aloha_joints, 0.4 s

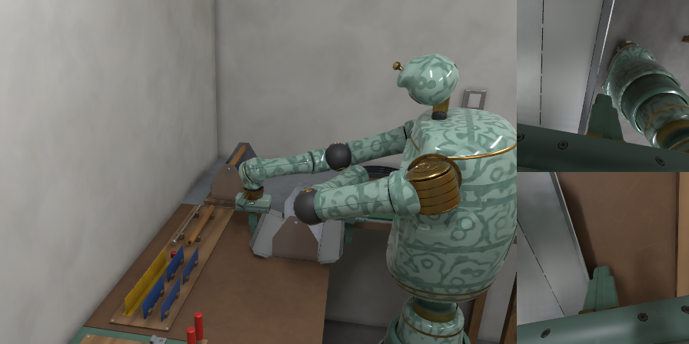R joints 73 -1 -64 42 89 -108 -26, 592 -48 13, 0 -1 -100, 99 15 0, 0. L joints 75 -5 -99 101 102 -107 61, 282 -94 14, 0 1 -100, -99 -15 0, 0. Torso joints 338. Base. Camera 98 1307 786, 31 -88 -37, -94 -34 1
[1.307, -0.087, -1.721, 1.770, 1.775, -1.874, 1.068, 0.00, 1.273, -0.025, -1.124, 0.734, 1.560, -1.878, -0.449, 0.00, 0.338, 0.000, 0.000, 0.000]

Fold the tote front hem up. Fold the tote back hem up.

[1.317, -0.064, -1.697, 1.744, 1.779, -1.868, 1.011, 0.00, 1.238, 0.044, -1.130, 0.907, 1.592, -1.942, -0.335, 0.00, 0.338, 0.000, 0.000, 0.000]
